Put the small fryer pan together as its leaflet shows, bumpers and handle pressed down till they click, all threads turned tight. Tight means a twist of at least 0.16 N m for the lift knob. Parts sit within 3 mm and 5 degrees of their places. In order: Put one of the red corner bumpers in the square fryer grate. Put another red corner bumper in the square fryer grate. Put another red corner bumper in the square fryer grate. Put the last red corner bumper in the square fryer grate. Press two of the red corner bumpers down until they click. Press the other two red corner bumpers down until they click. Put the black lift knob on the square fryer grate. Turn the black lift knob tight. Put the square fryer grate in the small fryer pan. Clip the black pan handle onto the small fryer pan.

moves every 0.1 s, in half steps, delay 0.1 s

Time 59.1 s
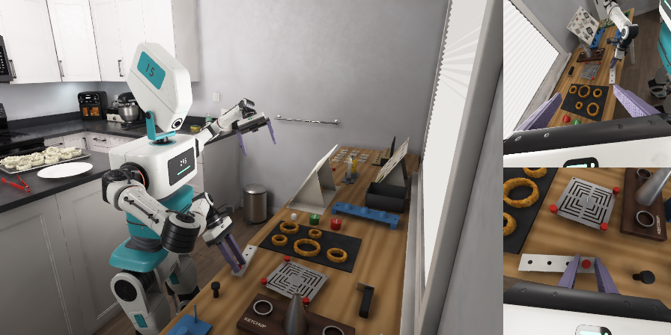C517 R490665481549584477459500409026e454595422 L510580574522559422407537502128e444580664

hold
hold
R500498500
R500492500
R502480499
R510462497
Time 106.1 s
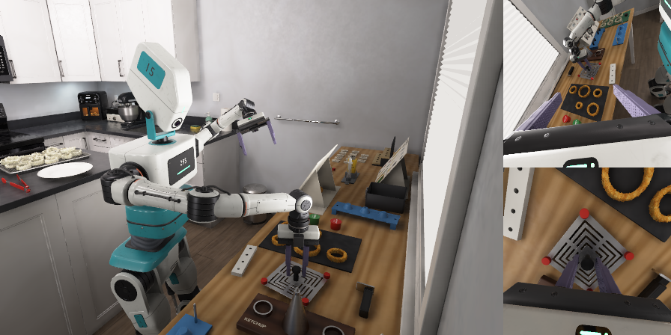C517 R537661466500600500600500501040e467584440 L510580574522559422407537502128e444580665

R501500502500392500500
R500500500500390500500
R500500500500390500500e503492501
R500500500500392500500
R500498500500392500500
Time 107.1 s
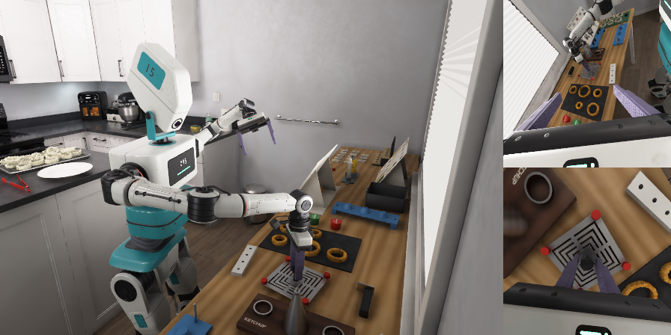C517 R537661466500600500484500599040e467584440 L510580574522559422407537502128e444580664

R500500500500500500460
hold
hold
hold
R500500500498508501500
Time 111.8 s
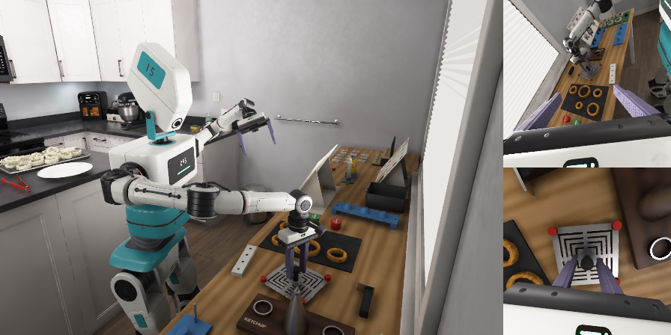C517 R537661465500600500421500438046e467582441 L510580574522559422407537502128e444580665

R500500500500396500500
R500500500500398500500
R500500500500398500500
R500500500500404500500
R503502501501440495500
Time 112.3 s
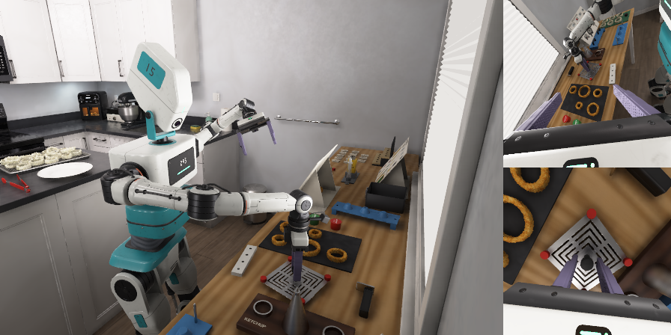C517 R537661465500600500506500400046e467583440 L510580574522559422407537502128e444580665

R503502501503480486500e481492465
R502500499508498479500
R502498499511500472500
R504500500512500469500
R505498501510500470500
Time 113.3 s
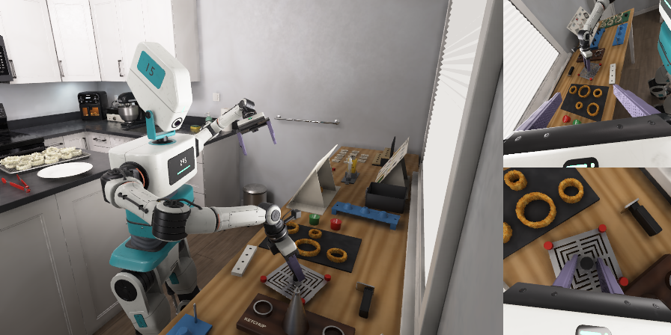C517 R539661466542590514531500405046e450583416 L510580574522559422407537502128e444579665

R503498501510498470500
R503498501507498477500e472514480
R503498501506500483500
hold
hold
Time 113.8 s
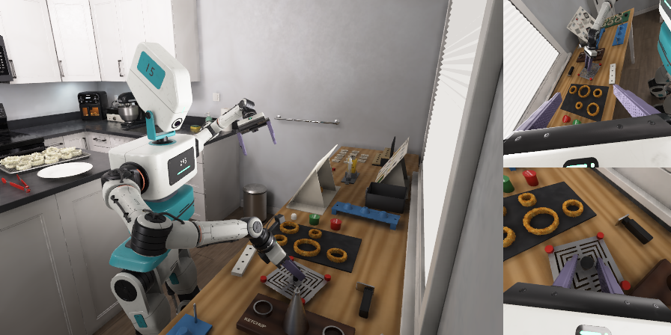C517 R540660466562575521532500405046e440588408 L510580574522559422407537502128e444580665

hold
R500500500500500500460
R500500500500500500460
R500500500500500500460
R500500500500500500464
hold
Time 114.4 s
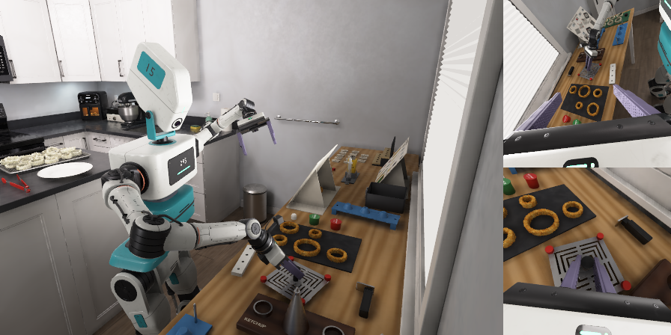C517 R540660466563575521532500405028e440588408 L510580574522559422407537502128e444580665

hold
R500498500
R500492500
R500478500
R503452501
R500430500
R499414498e490456495
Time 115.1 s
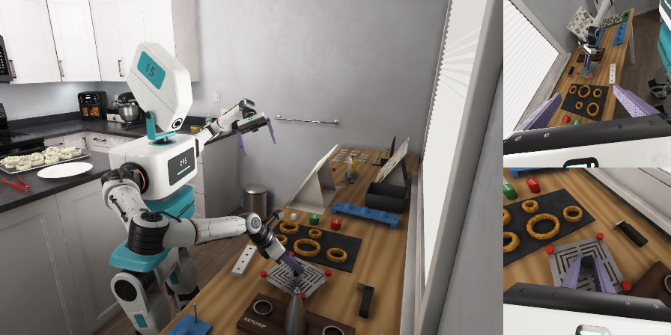C517 R540653466563575521532500405028e440586408 L510580574522559422407537502128e444580665

R496408498e490454495
R490408492500504500500e484456493
R482408485500508500500e474460488
R473410479500510500500e469462488
R468408475502510499500
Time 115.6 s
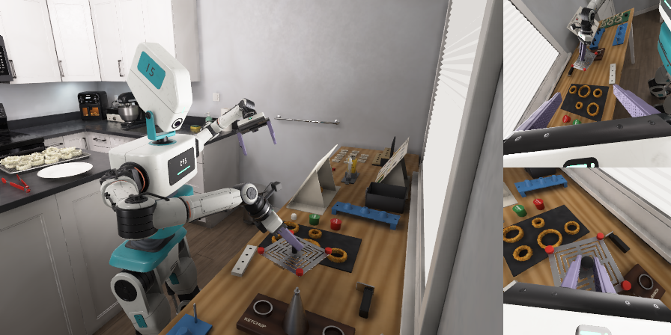C517 R537629464564575519528500404028e435575406 L510580574522559422407537502128e444580665

R466410471500512500500
R465410470500512500500
R464412468500512500500
R461418465499514498500
R449430458499518498500
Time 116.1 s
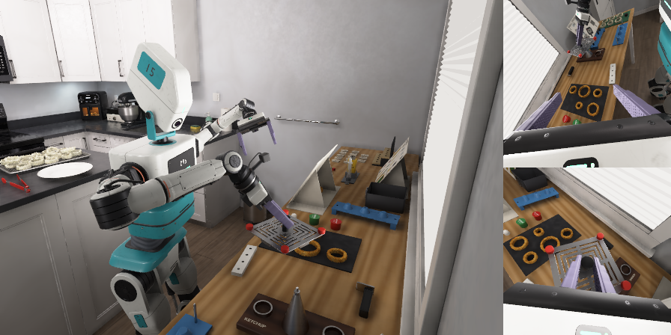C517 R527605456565575512517500402028e426566402 L510580574522559422407537502128e444580665

R440444450500522500500e442484486
R433456442500524500500e437492484
R426462439500524500500e435502485
R425464438500526500500e436508487
R425464438501526502500e441508491
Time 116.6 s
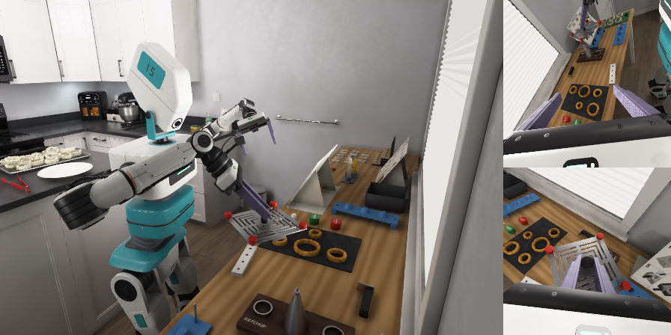C517 R509591441567574498497500400028e410564398 L510580574522559422407537502128e444580665

R427464441501524502500
R432468445500524500500
R449478458498518501500
R469484472498512501500
R487492487500506500500
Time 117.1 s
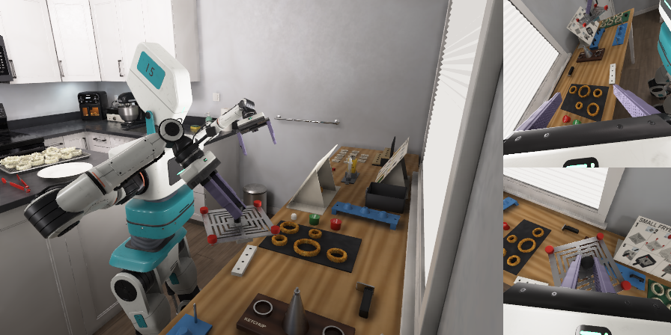C517 R492583427565575485478500403028e396567396 L510580574522559422407537502128e444580665

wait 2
R500498500
hold
B501500494
B503500485
B506500473
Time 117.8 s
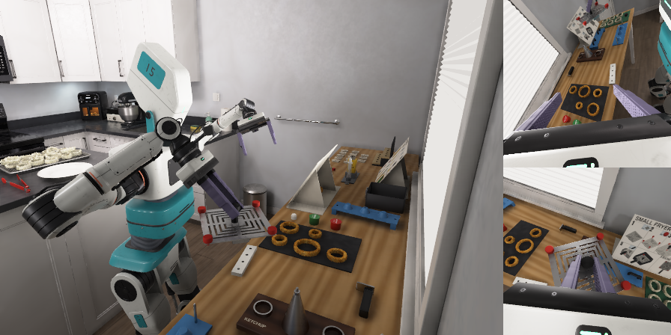C517 R491583426564575483475500403028e395567396 L511580574521559422407537502128e445580664

R499500498 L501500497 B510500462
B512499453
R499500498 B514499445
B516499437
L499500498 B517499430
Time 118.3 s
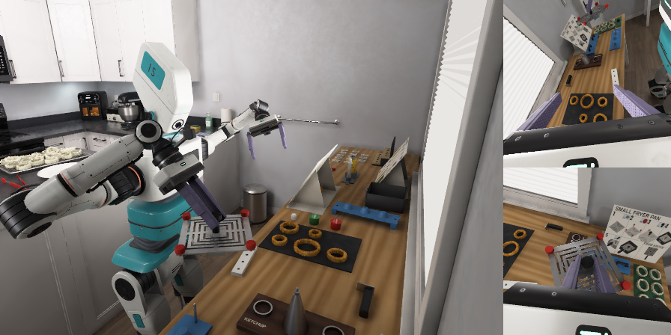C517 R478583411561575474461500408028e379567397 L521580554509559420408537516128e469580654

R500500500 B518499426
B519499423
L500500500 B519499422
R500498500 B519498422
B519498423
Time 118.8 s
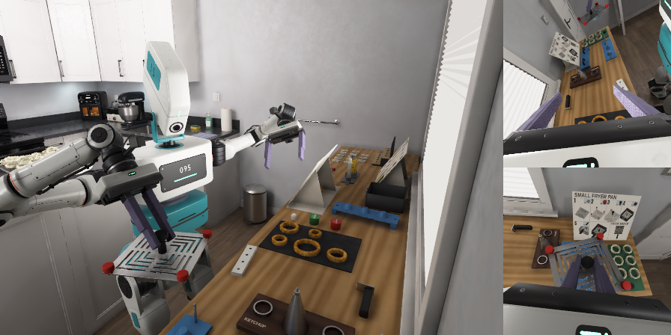C517 R450583390552575458437500423028e350568405 L531580516486559420417537542128e510580626

B518499427
B517499432
B515499439
B513499446
B511500455
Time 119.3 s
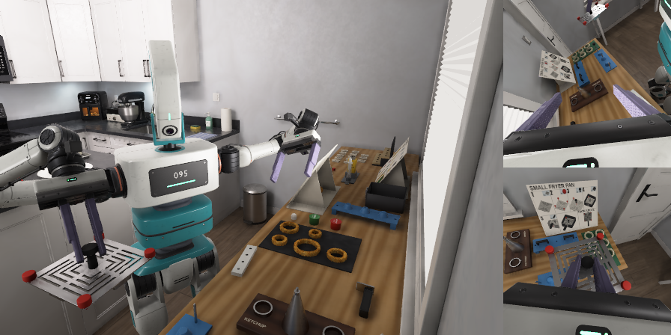C517 R419583378538575446418500442028e326568419 L530580478465559427431536562128e539580590

R501498502 B509500465
L502500503 B506500475
B503500486
R501498502 L500498504
hold
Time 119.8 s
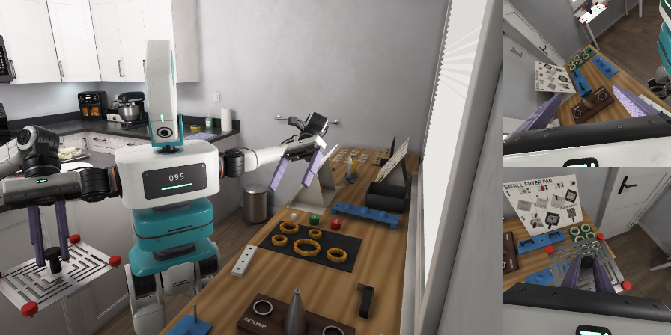C517 R404583376532575441412500453028e317567427 L526580461457559432439537570128e549580571

hold
hold
hold
hold
L510512497503498501460
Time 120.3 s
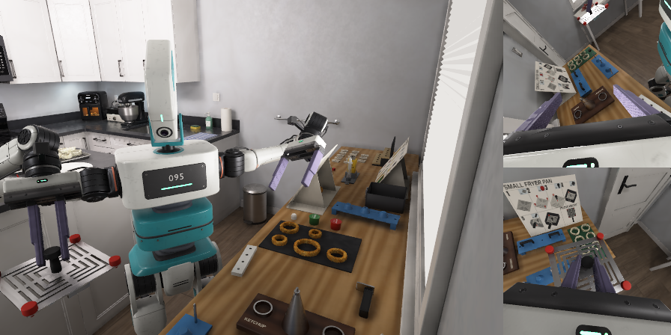C517 R404583376532575441412500452028e318567427 L526580462457559431439537570128e549580572

L522526489505496501460
L537548480508492502460
L552566474511490503500
L561578470514488503460
L565582468514486503460
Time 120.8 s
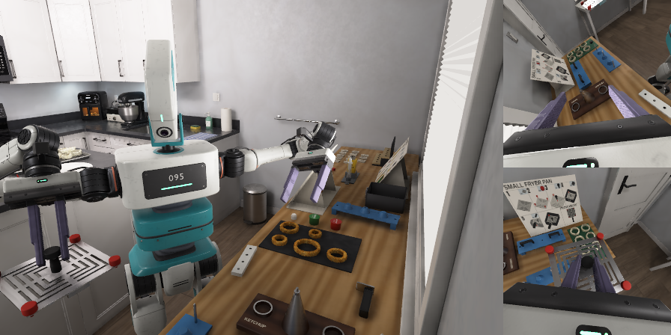C517 R404583376532575441412500453028e317567427 L536592457460563434434530569094e550580570

L567584467515486502460
L565582468515486502480
L564582466514486503500
L564582466514486503500
L565582468515486502500
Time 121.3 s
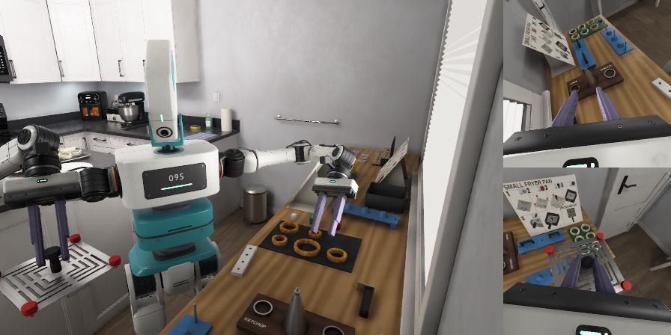C517 R404583376532575441412500453028e317567427 L554615448465570438425518563046e554582561

L565582468515486502500
L565582468515486502500
L565582468514486501500
L565580468514486501500e510518438
L563580469514486503500
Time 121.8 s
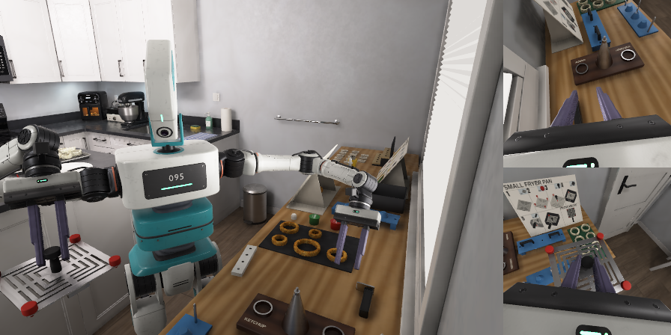C517 R404583376532575441412500453028e317567427 L570635441469577444418508557046e558588546

L556576469511488503500
L544574471510490501500
L527554479506492499500
L512532486503496498500
L505514492
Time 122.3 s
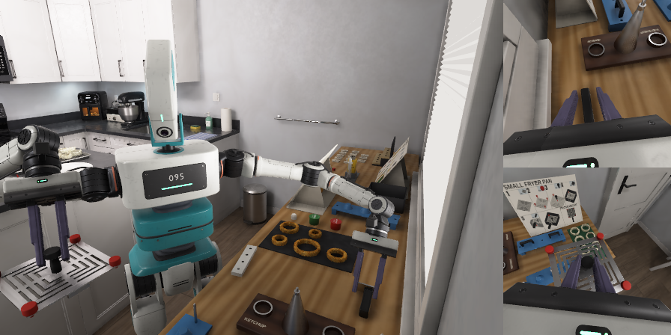C517 R404583376532575441412500453028e317567427 L583656433471582450413499549046e559594529

hold
L500500500
hold
hold
hold
L500510496500498500500
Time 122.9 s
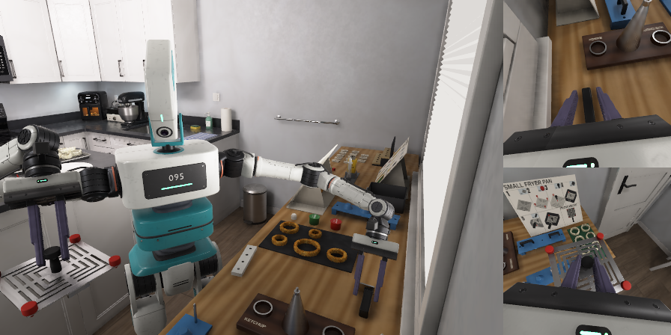C517 R404583376532575441412500453028e317567427 L583657432472582450413500549046e559595528

L499522491
L495536487
L493544485500498500500
L495538487
L497524490
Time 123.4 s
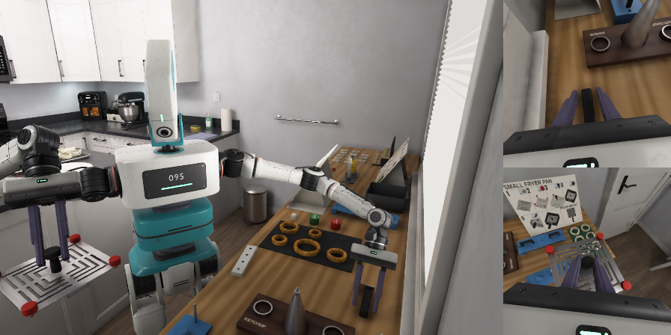C517 R404583376532575441412500453028e317567427 L582665429473582450412500547046e558598525

L498512497
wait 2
L500498500500500500460
L500498500500500500460
L500500500500500500460
hold
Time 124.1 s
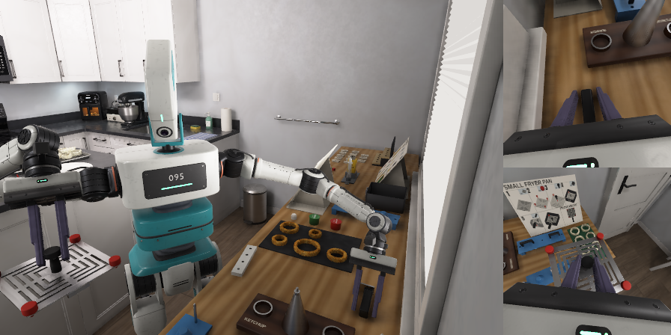C517 R404583376532575441412500453028e317567427 L581667429473582450412500547046e558599524

hold
L500500500500500500469
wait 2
L500498500
L500486500
L500468500
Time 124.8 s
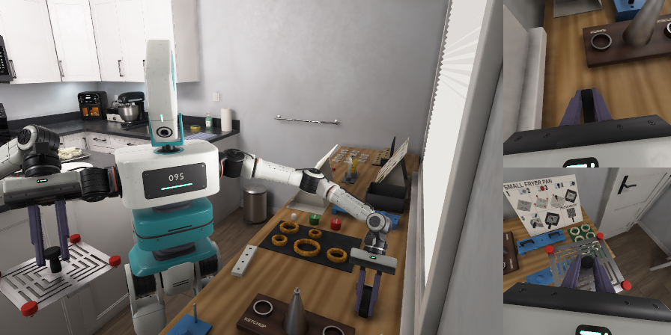C517 R404583376532575441412500453028e317567427 L581667429473582450412500547025e558599524

L491444501e507474515
L479428503498502501500e510468520
L456428505498504501500
L434436507499504503500
L421444508498506504500
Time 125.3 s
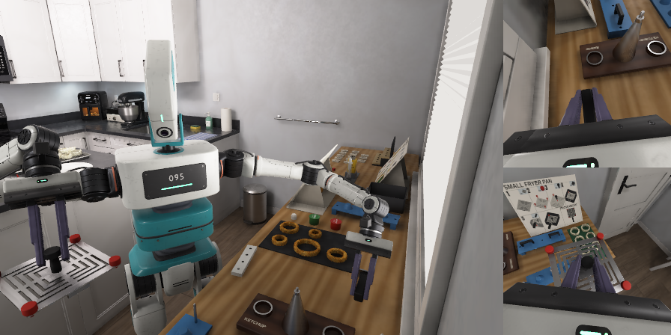C517 R404583376532575441412500453028e318567427 L577653429472582449412500548025e559593529

L416446508497506502500
L414446508498506501500
L414446508500506500500
L415448509500506500500
L416448508499506498500
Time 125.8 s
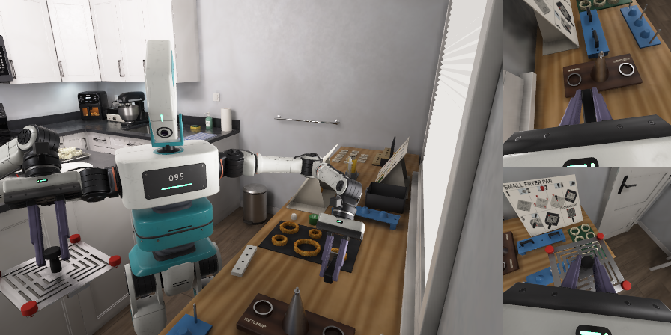C517 R404583376532575441412500453028e318567427 L552636431470581449415501552025e560589539

L415448509499506498500
L416448508
L415450509502500499500e502484496
L421452508502496499500e502482487
L446466504501496502500e503486489
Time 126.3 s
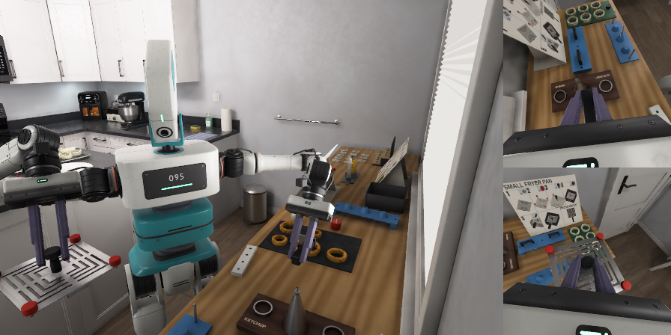C517 R404583376531575441412500453028e318567427 L528622433471581450416503554025e560585540

L473484502e500494493
L487492501501500502500
L489492502501498502500
L488492503
L488492503500498500500
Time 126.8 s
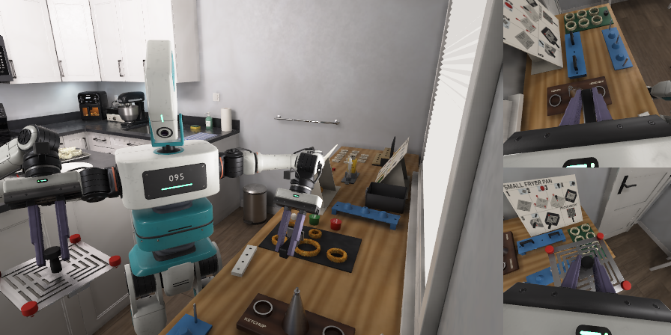C517 R404583376532575441412500453028e318567427 L522619433471581450415501552025e560583538

L488492500
L488492500502498499500
L487492501503498501500
L482490501e498480497
L481492500e497450502
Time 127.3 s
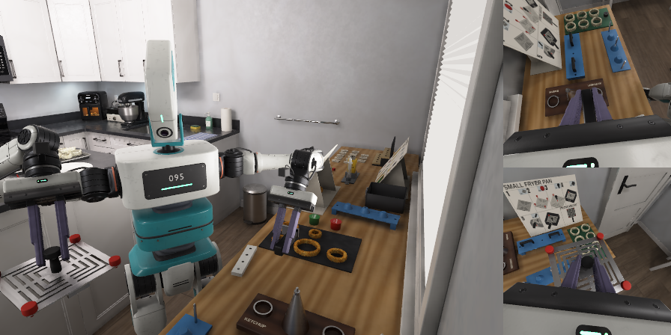C517 R404583376532575441412500453028e318567427 L518616434472582450414501550025e560582536

L487492501500498500500e495436515
L490490503e490434515
L489490504501498502500e487430513
L488490503501496502500e484430508
L489490502e482436509
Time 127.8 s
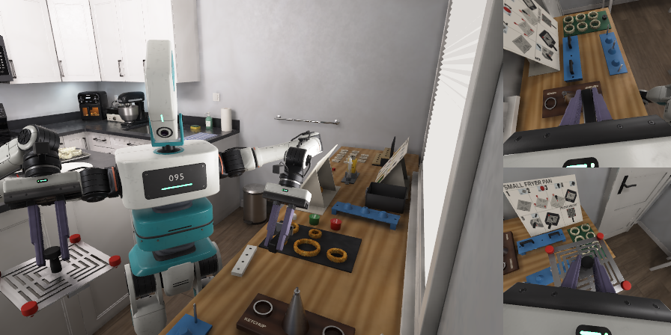C517 R404583376532575441412500453028e317567427 L514614434472582450413500549025e558566539

L494494501e486458504
L498496501502498499500
hold
L501500502
hold
B500500502
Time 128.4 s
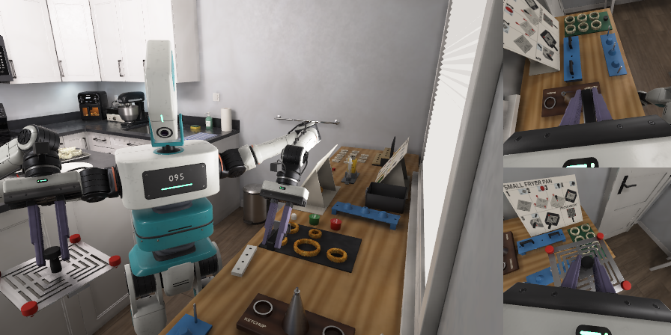C517 R404583376532575441412500453028e318567427 L513613434473582450412500547025e555557539

B499500506
B498500511
B498500516
B497500522
B497500527
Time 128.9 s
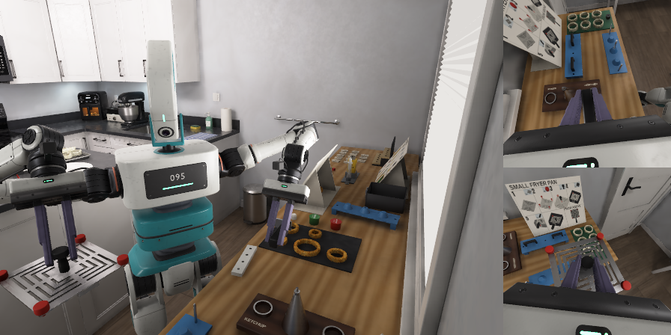C517 R409583376534575443414500449028e320567424 L516613438475582449410500544025e554557544

R501498502 B496500532
B495500537
L501500502 B495500542
R501498502 B495500546
L501500502 B494499550
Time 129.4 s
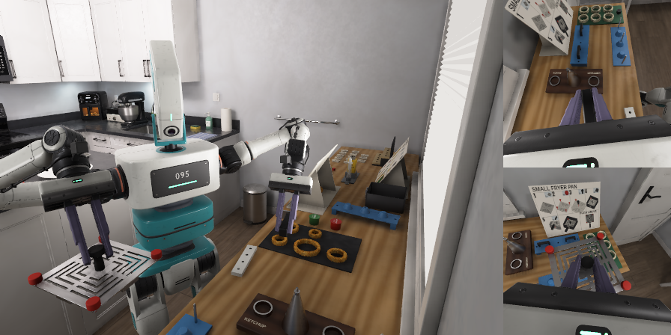C517 R428583378541575448422500438028e332567414 L525613454482582446405500531025e548557563

B493499554
B492500559
B492500563
R501498502 B492499566
B491499569
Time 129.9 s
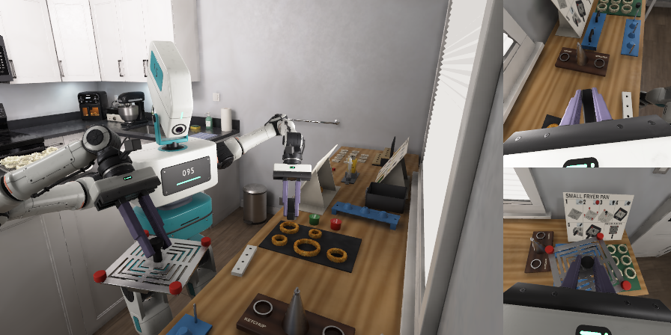C517 R456583386552575458437500422028e353567400 L533613482494582443400500509025e533558592

R500498500 L498498501 B491500572
B491500575
B490499578
B490499580
B490499581
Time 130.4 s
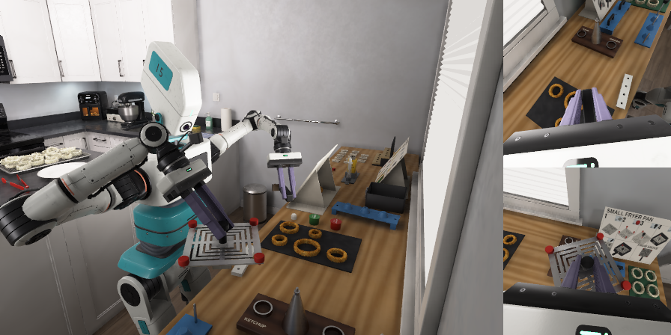C517 R489583405561575475462500408028e385567389 L536613518511582444402499481025e505558624

B490499583
B489499584
B489499585
B489499586
B490499586
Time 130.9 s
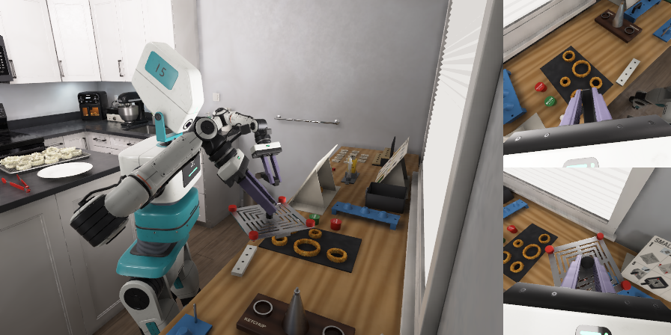C517 R517583435566575495493500400028e423567389 L525613558528582450413500451025e464558648

B490499586
B490500585
B489500584
R498498501 L498500501 B489499583
B490499582
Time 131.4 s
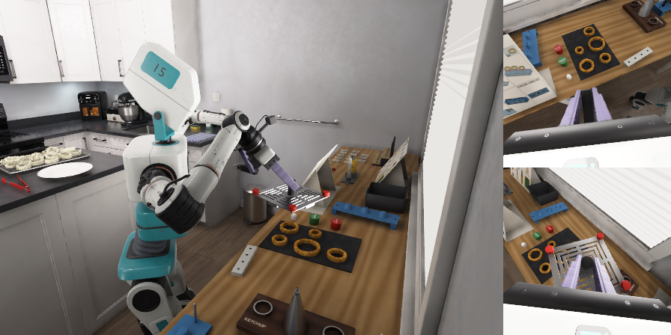C517 R534583475564575517525500403028e461567400 L503613594542582461433500426025e415558659

B490499581
B490499578
B490499576
B491500573
B492500570
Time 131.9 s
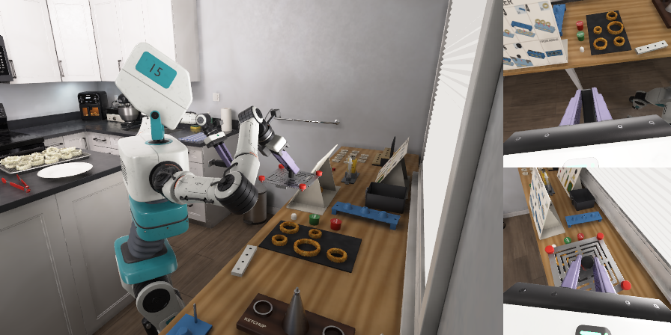C517 R538583514556575535553500415028e491567421 L473613618552582476458500409025e369558655

B492499567
R499498498 B492499564
L501498497 B492500560
B493500556
B494500552
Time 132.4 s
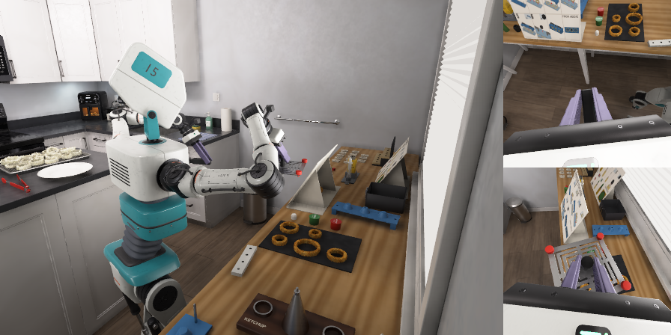C517 R533583545546575548572500430028e509567445 L444613631556582489482500402025e334558641

B494500547
R501498497 B495500542
L500500500 B495499538
B496499534
B496500529
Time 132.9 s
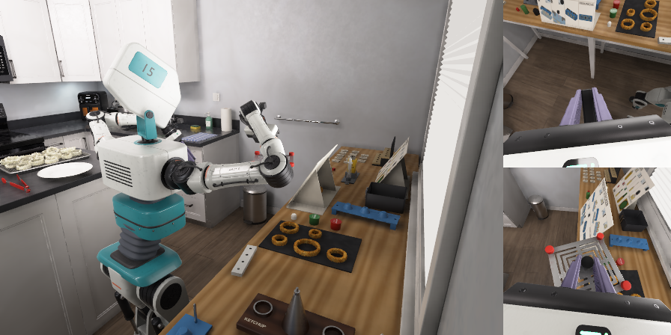C517 R525583564538575554582500442028e519567464 L425613635557582498497500400025e312558626

B497500523
R499500498 B498500518
R501500497 L502498499 B499500513
B499500507
hold
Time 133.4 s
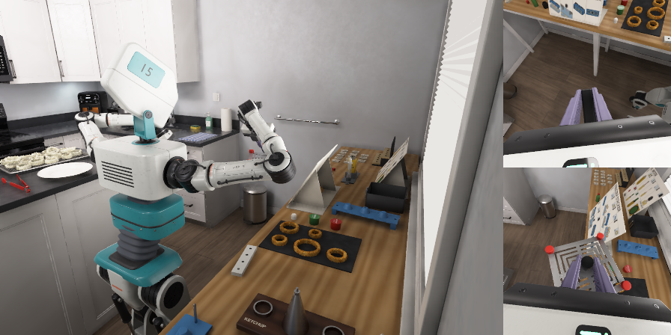C517 R520583574534575557586500449028e522567473 L414613636557582503506500400025e303557618

hold
hold
hold
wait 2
B505500498
B518500494
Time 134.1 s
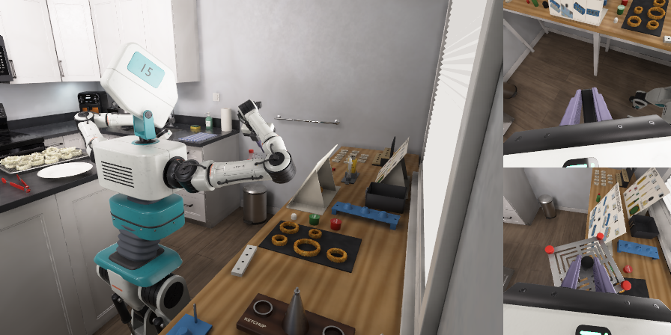C517 R520583574534575557586500449028e522567473 L414613636557582503506500400025e302557618

B533500489
B546499485
B554499483
B556499482
B553499482
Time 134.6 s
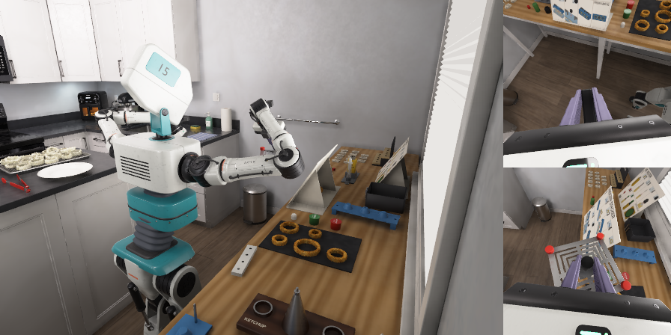C517 R535583586536575556584500445028e530567483 L432613653557582500501500400025e317557637

B546499485
B534500489
B519500494
hold
B500500500
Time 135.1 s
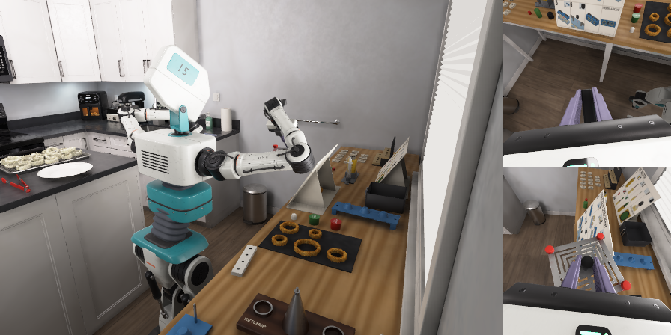C517 R549583596539575554581500442028e541567495 L449613668557582497496499400025e336557659

B500500499
B503500499
B505500499
B506500498
B506500498
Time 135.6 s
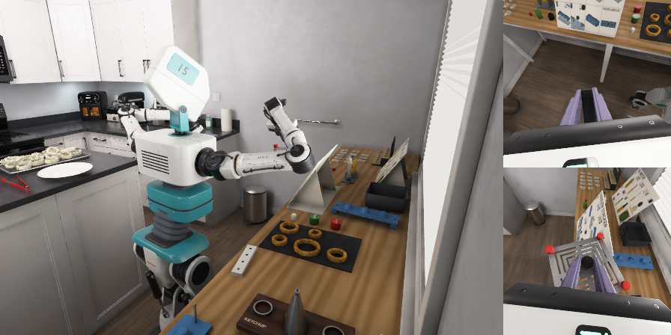C517 R549583596539575554581500441028e541567495 L450613668557582497496500400025e336557660

B507500498
B508500498
B508500497
B509500497
B509500497
